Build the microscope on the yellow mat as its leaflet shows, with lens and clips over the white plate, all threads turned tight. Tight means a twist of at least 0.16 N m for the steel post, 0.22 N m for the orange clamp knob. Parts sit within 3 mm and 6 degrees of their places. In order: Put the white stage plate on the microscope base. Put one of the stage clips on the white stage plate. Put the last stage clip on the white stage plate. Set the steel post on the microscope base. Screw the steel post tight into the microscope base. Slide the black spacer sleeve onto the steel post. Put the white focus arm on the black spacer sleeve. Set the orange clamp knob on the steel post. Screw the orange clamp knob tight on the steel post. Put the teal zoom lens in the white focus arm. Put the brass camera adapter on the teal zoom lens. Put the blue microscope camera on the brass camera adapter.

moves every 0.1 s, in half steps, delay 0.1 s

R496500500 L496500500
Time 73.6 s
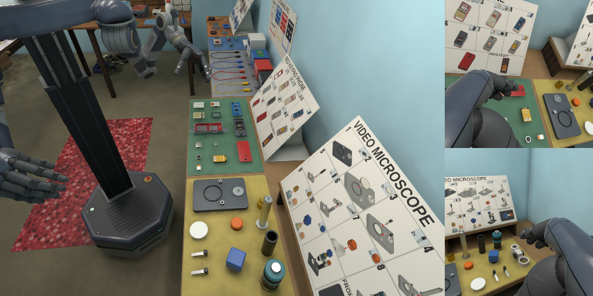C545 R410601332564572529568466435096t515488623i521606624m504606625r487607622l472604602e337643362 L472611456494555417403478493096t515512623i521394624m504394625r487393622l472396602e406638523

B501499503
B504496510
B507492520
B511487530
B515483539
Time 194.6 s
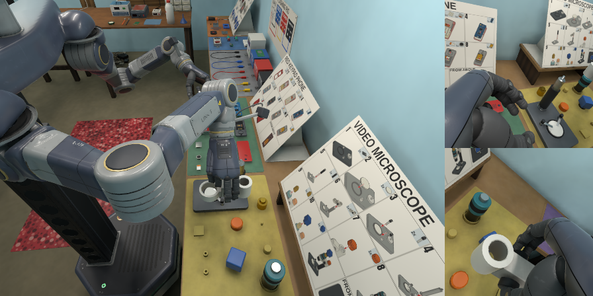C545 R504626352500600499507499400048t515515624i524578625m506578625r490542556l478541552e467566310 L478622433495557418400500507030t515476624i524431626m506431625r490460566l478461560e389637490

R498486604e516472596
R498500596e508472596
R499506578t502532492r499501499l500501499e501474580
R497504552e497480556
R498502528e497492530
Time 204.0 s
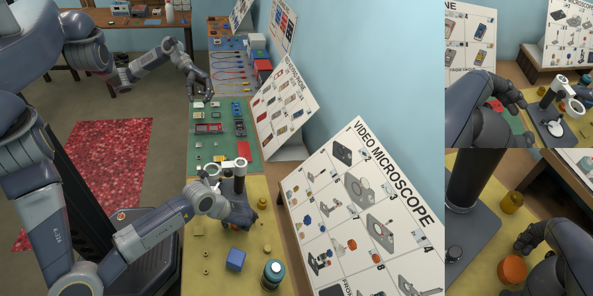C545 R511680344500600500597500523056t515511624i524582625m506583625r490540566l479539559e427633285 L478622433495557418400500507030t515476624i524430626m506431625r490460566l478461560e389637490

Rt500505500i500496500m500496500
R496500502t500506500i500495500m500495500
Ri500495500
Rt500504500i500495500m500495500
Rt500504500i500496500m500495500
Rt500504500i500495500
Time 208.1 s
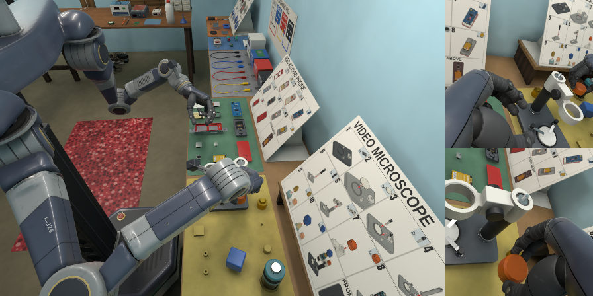C545 R512643349500600499537501593032t515523624i524571625m506570625r490543556l478542551e444607279 L481635413504554416400500496030t515476624i524430626m506431625r490460566l478461560e387652467

R498436520502434500500 L501534454496492500500
R500444526500432500500 L501534454498492500500
R499456534498432500500 L501532454498492500500
R501470544498434500500e563458571 L501532454498492500500
R501484554500434500500e561462583 L499530456498492500500
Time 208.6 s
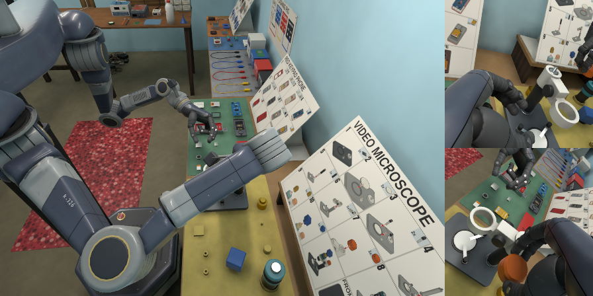C545 R512629356500600500474500597032t515523624i524571625m506570625r490543556l478542551e460597293 L483643399510551415401500488030t515476624i524430626m506431625r490460566l478461560e383655456

R501494562500434500500e556468597 L499528462498494500500
R501502566500436500500 L499522470498496498500
R501506564498440500500 L498516476498496498500
R499506550498454500500 L496510484
R499504534500470498500 L496506490500498500500
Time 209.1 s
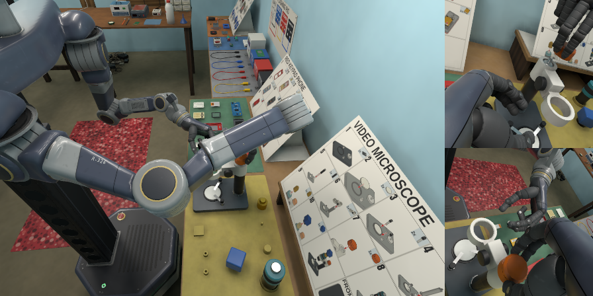C545 R514629373499600500426500568032t515523624i524571625m506570625r490543556l478542551e471589319 L484649391514550414401500484030t515476624i524430626m506431625r490460566l478461560e382655458

R498502516500484498500 L496504496
hold
hold
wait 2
Rt500517496m501492497
R494500502
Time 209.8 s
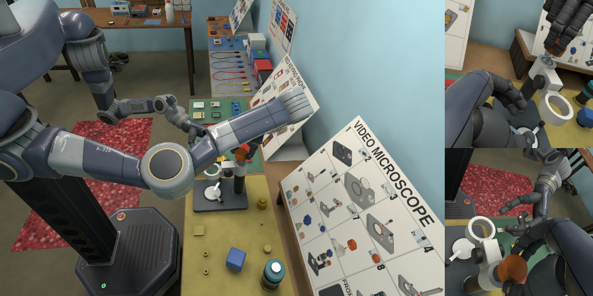C545 R514629374500600500422500562032t515523624i524571625m506570625r490543556l478542551e472588324 L484649390514550415401500484030t515476624i524430626m506431625r490460566l478461560e382655458

hold
hold
R496508500498500504500 L496502490
R496514498496500508500 L496502480
R496516498498500508500 L498500474
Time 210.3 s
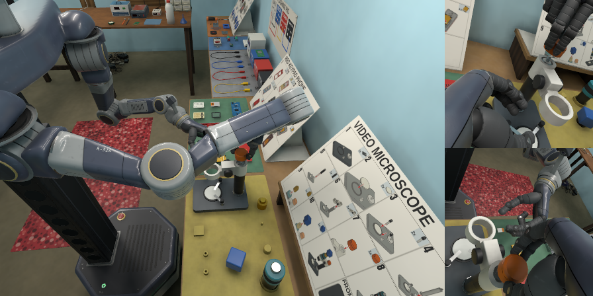C545 R514631374498600499422499562032t514523624i524571625m507570625r490543556l478542551e472589326 L484649388514550415401500484030t515476624i524430626m506431625r490460566l478461560e383655456

R496516500 L498500472
R494516500 L498500478
R494514502498500500500 L496500488
hold
hold
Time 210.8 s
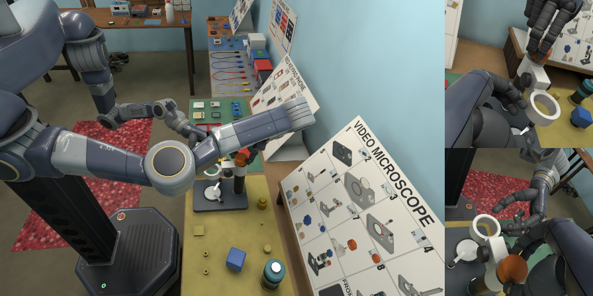C545 R514634374495600498422497562032t514523624i524571625m507570625r490543556l478542551e472590327 L485649383514550415401500484030t515476624i524430626m506431625r490460566l478461560e384656452

hold
hold
R494502502500526500500t503519495i499490497m499491497
R494502500500556500500e485524426
R496502500500580500500t503520495
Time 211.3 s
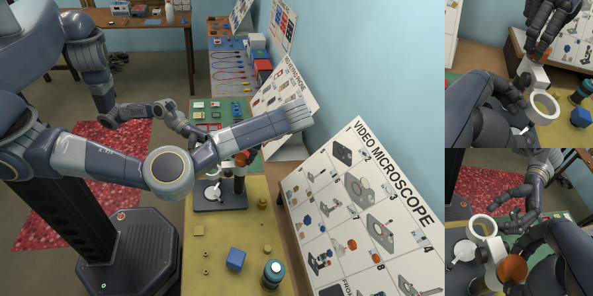C545 R514635374495600499442498581032t514523624i524570625m506570625r490543556l478542551e471593319 L485649383514550415401500484030t515476624i524430626m506431625r490460566l478461560e384656452

R496502500500594500500
R494500500502600500500e454540399
R496500500502602498500
R496500502502600500500
R494500502502596500500e461500439
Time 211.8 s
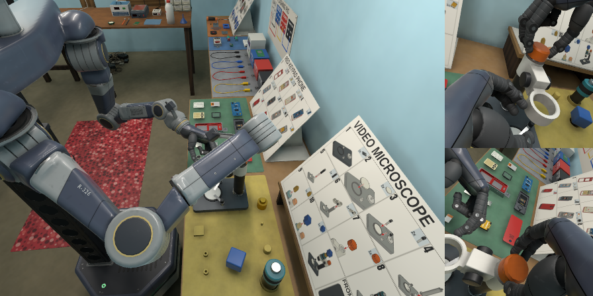C545 R514635374496600504530498595032t514523624i524570625m506570625r490543556l478542551e459601294 L485649383514550415401500484030t515476624i524430626m506431625r490460566l478461560e384656452

R494500502500592500500e471494455
R496500502500586500500t505520495i498490498
R496500504500586498500
R494500504500586498500
R494500504500588500500
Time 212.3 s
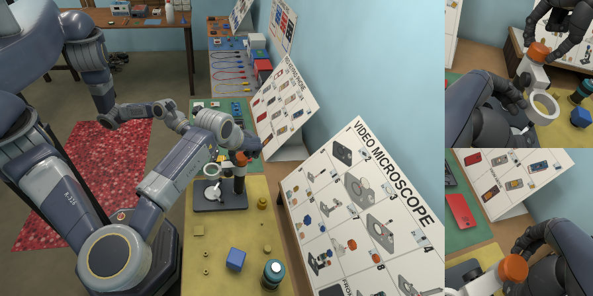C545 R514635373500600505587497550032t515524624i523571625m506570625r490543556l478542551e456597289 L485649383514550415401500484030t515476624i524430626m506431625r490460566l478461560e384656452

R496500504500594500500
R496500504500600498500
R496500504498602498500e545496581
R498500504498602500500
R498500504498602500500e536494599
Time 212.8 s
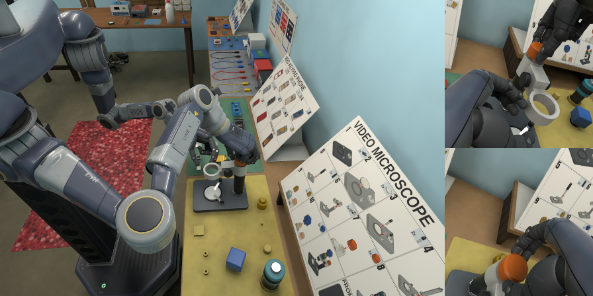C545 R514635373504600503592497461032t516523624i523571625m506570625r490543556l478542551e467596308 L485649383514550415401500484030t515476624i524430626m506431625r490460566l478461560e384656452

R496502504498600500500e530466591
R498502504498600500500t502519495i499488497e525440586
R498500504498598500500e517426582
R498500504498584500500e507426572 Le504502486
R498500502500564500500e501444554
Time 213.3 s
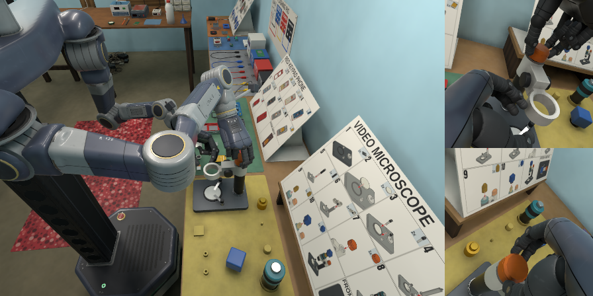C545 R514635374505600498528497404032t515523624i524571625m506570625r490543556l478542551e473581331 L485649383514550415401500484030t515476624i524430626m506431625r490460566l478461560e384656453

R498498502500534500500
L498500500
hold
hold
hold
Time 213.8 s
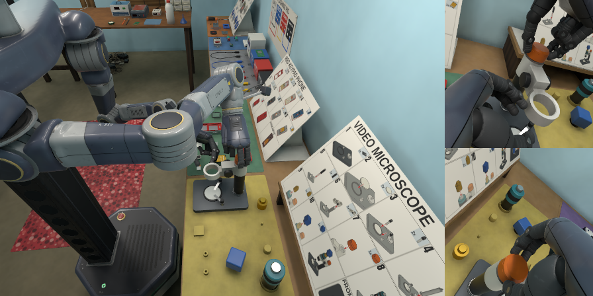C545 R514635374505600498513497401034t515522624i524572625m506571625r490543556l478542551e473578335 L485649382514550415401500484030t515476624i524430626m506431625r490460566l478461560e384657452

hold
hold
R498498502
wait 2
Rt501513497i499493498m500494498
Rt500503500i500498500m500499500
Rt500499500i500501500m500501500
Rt500498500i500502500m500502500
Rt500497500i500504500m500503500
R498500502t500495500i500505500m500505500r500500501l500500501
Rr500498504l500499504
Ri500502500r500499503l500499503
Rr500498506l501498505
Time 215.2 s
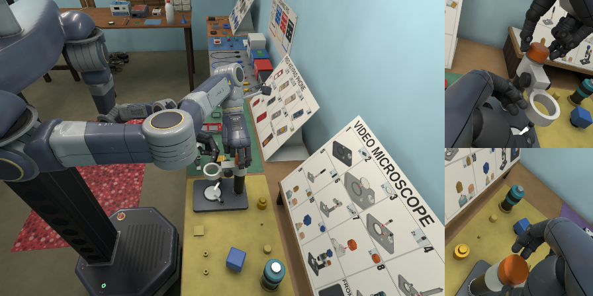C545 R514634374505600497513497401045t515517624i524577625m506576625r490542559l478541554e473578335 L485649382514550415401500484030t515476624i524430626m506431625r490460566l478461560e384657452

Rm500501500l500499503
R496500502500492500500r500500504l500500503e500490496
R498500502500468500500r500500502l500500502e496462480
R498498500500440500500r500500502e491440458
R496500500500418502500r500500502
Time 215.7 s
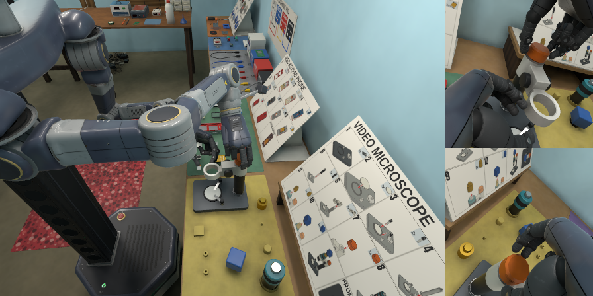C545 R514635374505600499537497407046t515516624i524577625m506577625r490541564l478540558e472570330 L485649383514550415401500484030t515476624i524430626m506431625r490460566l478461560e384656452

R496500500500406502500r500500502l501500501e485472420
R498500500500402502500 L496500502
R498500500500402502500r500499501
R496500504500402502500l500499501
R498498504500402500500e462502401
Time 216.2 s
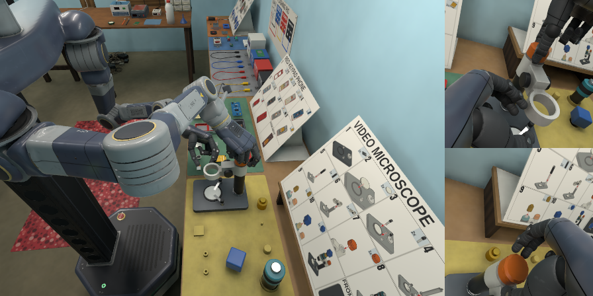C545 R514635374502600502598499482046t515516624i524577625m506577625r490540566l479539559e466565307 L485649382514550415401500484030t515476624i524430626m506431625r490460566l478461560e384656452

R498498502500402500500
R498498502500408500500e463520425
R500498502502418500500
R502500502502428500500
R502500502502432500500e487542470
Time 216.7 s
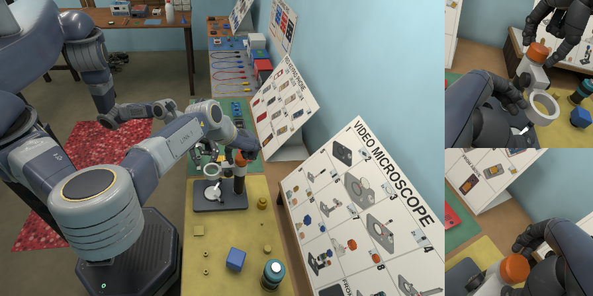C545 R514635374500600502581499558046t515516624i524577625m506577625r490540566l479539560e457569289 L485649382514550415401500484030t515476624i524430626m506431625r490460566l478461560e384656452

R500500502500432500500
R498498502500432500500e502558492
R498500502500428500500
R498502502498420498500e520562522
R496502502498414498500
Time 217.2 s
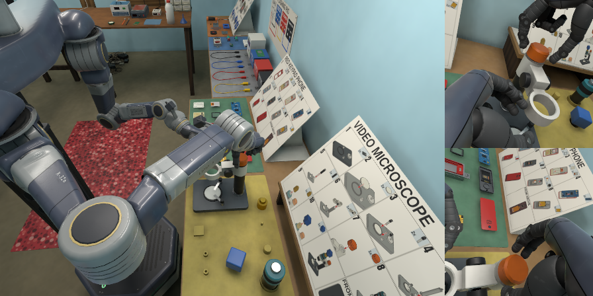C545 R514635374499600501533500595046t515516624i524577625m506577625r490540566l479539560e458583289 L485649382514550415401500484030t515476624i524430626m506431625r490460566l478461560e384656452

R496500504500408498500
R496500504500402500500e545518581
R498500504498400498500
R498500504498402498500
R496500502498414498500
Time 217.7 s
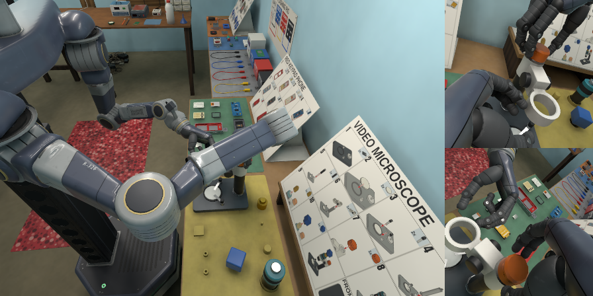C545 R514635374499600501439499579046t515516624i524577625m506577625r490540566l479539560e469587310 L485649383514550415401500484030t515476624i524430626m506431625r490460566l478461560e384656452

R494498502498432498500t500504500i500496500m500496500
R494498500498462498500t500505500m500495500
R496500500t500505500i500495500
R496500500498498500500t500499500i500496500m500495500
Ri500496500m500495500
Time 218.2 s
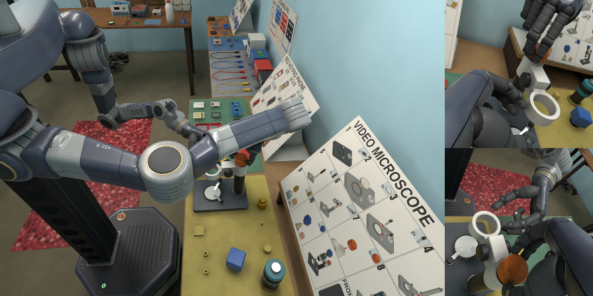C545 R514635374499600500422499562037t515519625i524572625m506572625r490540566l479539560e472586322 L485649382514550415401500484030t515476624i524430626m506431625r490460566l478461560e384656452

Ri500496500m500495500
Ri500496500m501500500
Ri500496500m500501500
Rt501506499i499499500m500498499
Rt501513498i499496499m500493498r500500497l501501498
R498500500500504498500e502492502
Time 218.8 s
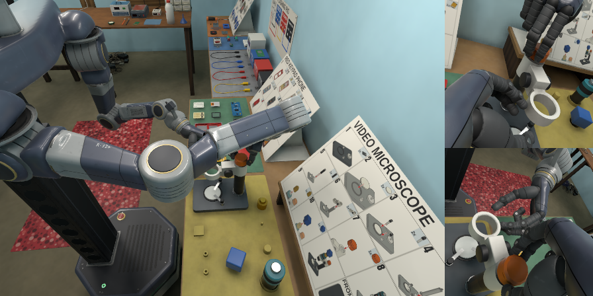C545 R514635374499600500422500562034t515520624i524569625m506569625r490540566l479539559e472586322 L485649383514550415401500484030t515476624i524430626m506431625r490460566l478461560e384656452

R498500502500528498500t501509499m500495499r500500497l501500497
R496500502500554500500t500510498i499494498m499494498r500500497l501500497
R496500500500578500500t501513498m499493498r500500497
R498500500500594500500t501515497i499493498m500492497r500500497l500500498e464510401
R498500500500600498500t502517496i499492498m500491497r500500497l500500498
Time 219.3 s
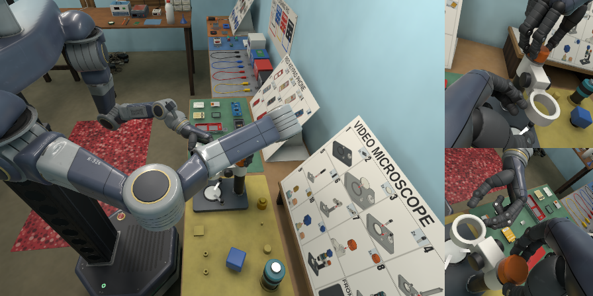C545 R514635374500600499476501597033t514521624i524569625m506569625r490540561l479539555e467587303 L485649382514550415401500484030t515476624i524430626m506431625r490460566l478461560e384656452

R496500500500600498500t502518496i499491498m500490497l500500498
R496500502500594500500r500501497l500501498e463472437
R496498502500588500500i498491498l500501498e471440457
R496498502500582498500t503518496e480424480
R496500502500574498500
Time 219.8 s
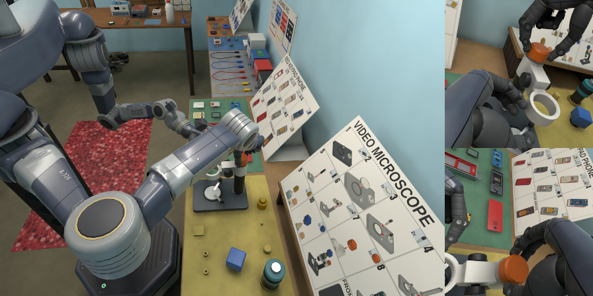C545 R514635374500600500550500587032t514521624i524568625m506569625r490540558l479540552e457575288 L485649382514550415401500484030t515476624i524430626m506431625r490460566l478461560e384656452

R496500502500568500500r499501499l500501499
R494500502500566500500
R494500502500566500500e510476524
R494500502498568500500r500502499e520522518
R494500504498578500500
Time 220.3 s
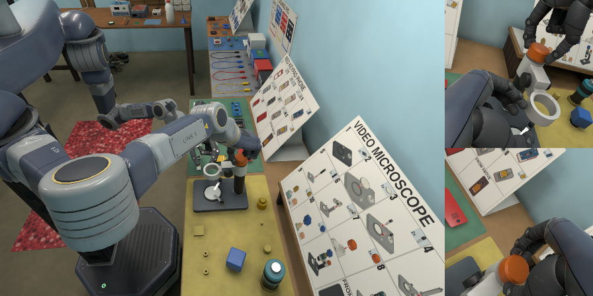C545 R514635374500600500592500540032t514522624i524569625m506569625r490542557l478541551e459565293 L485649383514550415401500484030t515476624i524430626m506431625r490460566l478461560e384657452

R494500504498590500500
R494500504498598500500
R496500504498600500500
R496500504498600500500e534510591
R494500504498602500500e528506599
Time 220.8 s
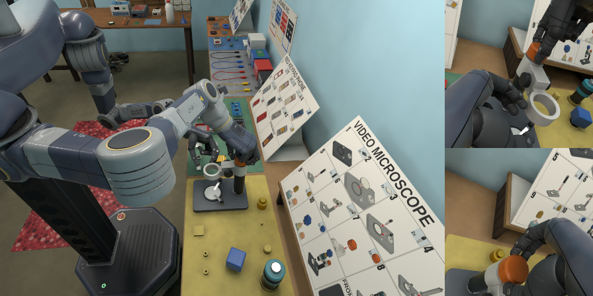C545 R514635374500600501588500453032t514522624i524569625m506569625r490543556l478541551e468565313 L485649382514550415401500484030t515476624i524430626m506431625r490460566l478461560e384656452

R494498504498602502500e520510592
R496498504498600502500
R496500506498590500500e511526574
R494500504498574500500e503506564
R494498504500548500500e499494544
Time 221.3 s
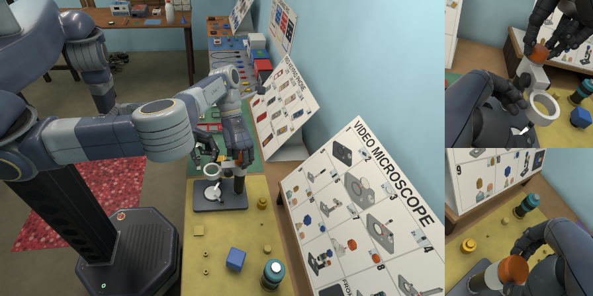C545 R514635373501600500522500402032t514522624i524569625m506569625r490543556l478541551e471568334 L485649382514550415401500484030t515476624i524430626m506431625r490460566l478461560e384656452

R496498506t503517496i499491498m499489496
R496498506500504502500t503516496
Rt503517496
hold
Rt502516497i499491498m500490497
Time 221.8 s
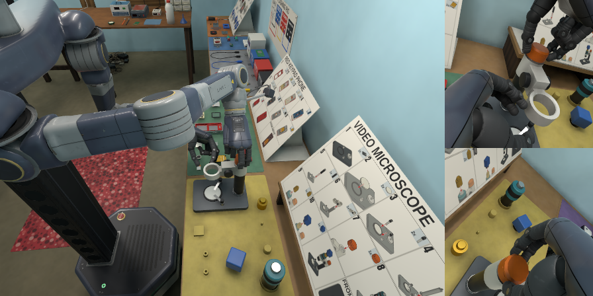C545 R514635374500600500513500401033t515522624i524569625m505569625r490543556l478541551e471567337 L485649382514550415401500484030t515476624i524430626m506431625r490460566l478461560e384656452

Rt501507499i499496499m500495499
Rt500499500i500501500m500501500
Rt500498500i500502500m500502500
Rt500497500i500503500m500503500
Rt500496500i500503500m500503500
R496500502i500505500m500505500r500498502l500499502
Ri500505500m501505499r500497504l500499503
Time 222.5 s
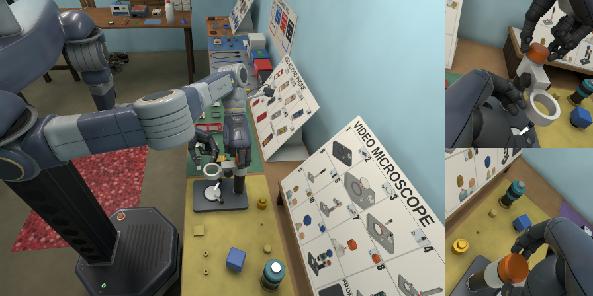C545 R514635374500600500513500401042t515517624i524575625m505575626r490542556l478541551e471567337 L485649383514550415401500484030t515476624i524430626m506431625r490460566l478461560e384656452

Ri500503500m501503499r500498506
Rr500499504l501499505
hold
R498500502500480500500r500500502l500500503
R498500502500452498500r500500502l500500502
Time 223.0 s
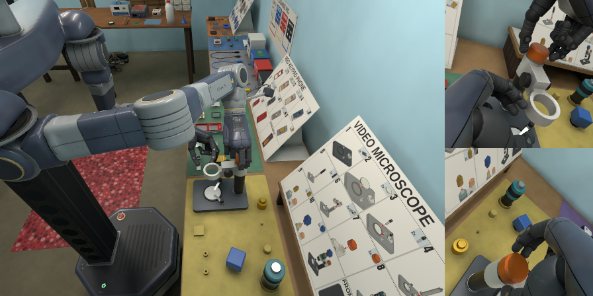C545 R514635374500600500524500403046t515517624i524578625m506578625r490540563l478540557e471567336 L485649383514550415401500484030t515476624i524430626m506431625r490460566l478461560e384656452

R498498500500428498500r500500502l500500502e493472450
R496498500500412500500r500500502
R496498502500404500500r500500502e485474424
R498500502500402500500r500500502
R498500502500400500500e474486410
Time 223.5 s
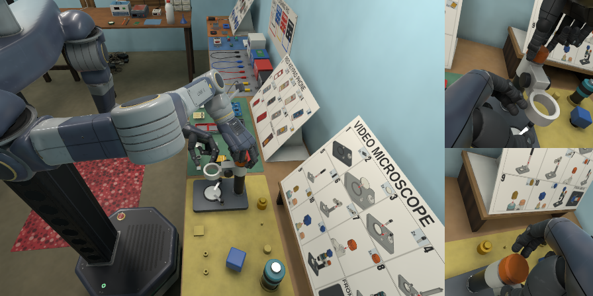C545 R514635374500600500585500447046t515517624i524578625m506578625r490540565l478540559e468559318 L485649382514550415401500484030t515476624i524430626m506431625r490460566l478461560e384656452

R496500502500400500500
R496498502500402500500e466504409
R498498502502406500500
R500498502502414500500e471524429
R500500502502424500500
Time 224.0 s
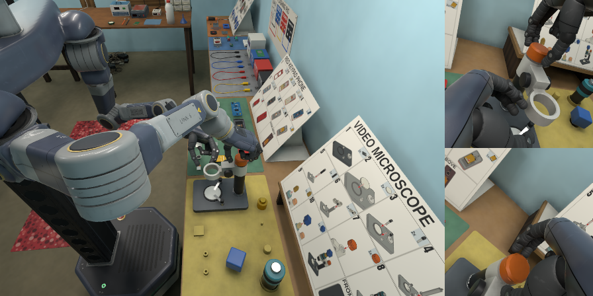C545 R513635374500600499591501541046t515517624i524578625m506578625r490540566l478540559e459560296 L485649382514550415401500484030t515476624i524430626m506431625r490460566l478461560e384656452

R500498502502430500500
R500500502502432500500
R498500502502434500500
R498500502500434500500
R498500502498428500500
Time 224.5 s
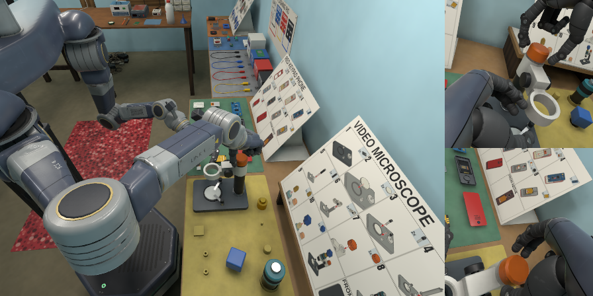C545 R514635374500600500554500584046t515517624i524578625m506578625r490540566l478540559e457575288 L485649382514550415401500484030t515476624i524430626m506431625r490460566l478461560e384656452

R498502502500420500500
R496502502500414500500
R496500502500408498500e539534563
R498500504500402498500
R498500504500400500500
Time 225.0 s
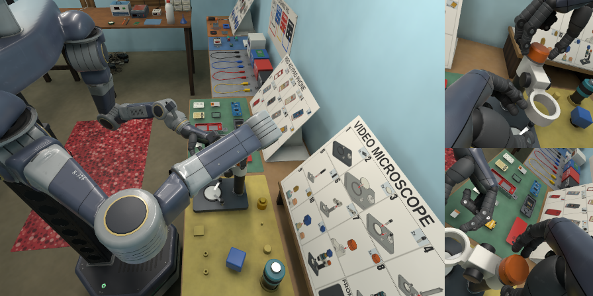C545 R514635374500600500475500597046t515517624i524578625m506578625r490540566l478540559e465588300 L485649382514550415401500484030t515476624i524430626m506431625r490460566l478461560e384656452

R496500502498404500500e540488611
R496500502498418498500
R496496502498440498500
R494498500498470500500
hold
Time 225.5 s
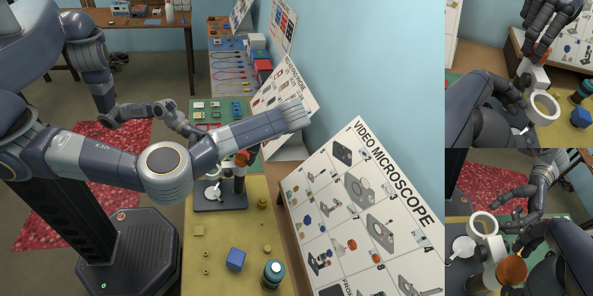C545 R514635374499600501422499562046t515517624i524578625m506578625r490540566l478540559e472585321 L485649383514550415401500484030t515476624i524430626m506431625r490460566l478461560e384656452

hold
Rt500505500i500495500m500496500
hold
Ri500495500m500496500
R496500502t500499500i500495500m500496500
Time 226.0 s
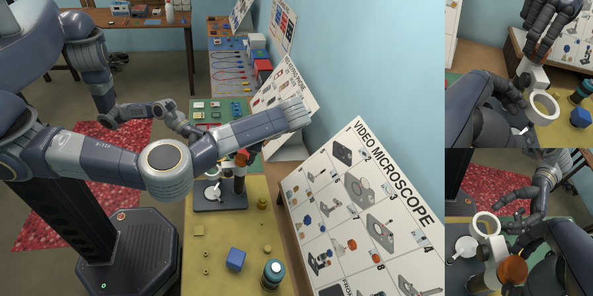C545 R514635374500600500422500562038t515520624i524572625m506573625r490540566l478540559e472585322 L485649383514550415401500484030t515476624i524430626m506431625r490460566l478461560e384656452

Ri500495500m500496500
Ri500495500m500496501
Ri499500500m500496501
Rm500496500
hold
Rt500507499i500494499r500500499
Rt501512498i500491498m500494498r500500497l500500498
Rt500510499i500492499m500495498l501500497
R496500500500510500500t501511498i499492498m500494497r500500497
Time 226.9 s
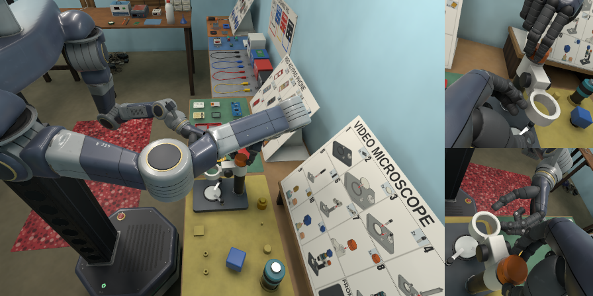C545 R514635374500600500422500562033t515520624i524569625m507568625r490540564l478540558e472585322 L485649383514550415401500484030t515476624i524430626m506431625r490460566l478461560e384656452

R496500500500536500500t501513497i499492498m499493497r500500497l501501498
R498500500500562498500t502515497i498491498m499492497r500500497l500500498e485508430
R498500500500584498500t503517496i498490497m499492497r500500497l500500498
R496500500500596500500t503519496i498489497m500491497r500500497l500500498
R496498500500600500500l500501498e458502411
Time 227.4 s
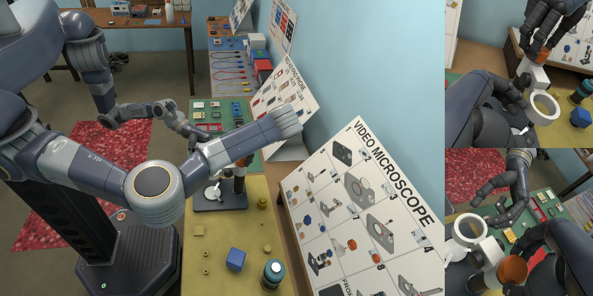C545 R514635374500600500463500593032t514521624i524569625m506568625r490540560l479540555e466588301 L485649382514550415401500484030t515476624i524430626m506431625r490460566l478461560e384656452

R496498502500600500500r500501497l500501498e459480423 Le502504482
R496498502500594498500l500501498
R496498502500588498500e473434464
R494498502502580500500
R494498502502572500500r499502499l500501499e490422504
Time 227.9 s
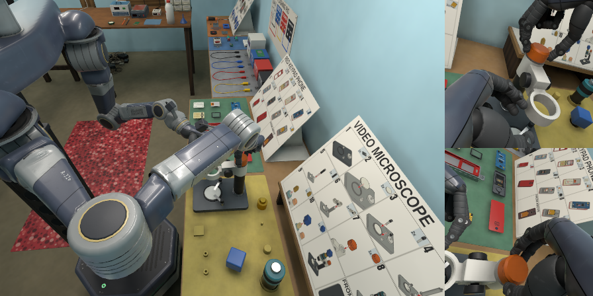C545 R514635374500600499548501588032t514522624i524569625m506568625r490541557l478541552e457573288 L485649382514550415401500484030t515476624i524430626m506431625r490460566l478461560e384656452

R494498502500568500500
R494498504498566500500e506462522
R494498504500566500500e514508516
R494498504500570498500
R494500504498582500500
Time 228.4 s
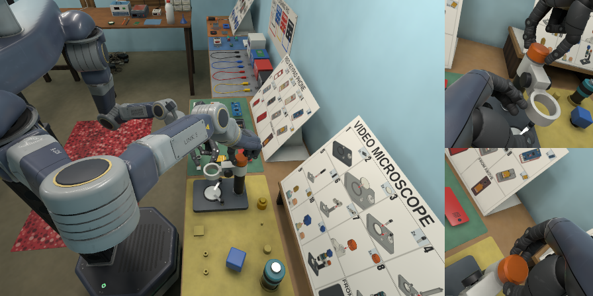C545 R514635374500600500593500536032t514522624i524569625m506568625r490542556l478542551e459564294 L485649382514550415401500484030t515476624i524430626m506431625r490460566l478461560e384656452

R494500506498594500500
R494498506500600500500e539498583
R494498506500600500500t504518496i498488497r500501500
R494498506498600500500e532512593
R494498506498600500500
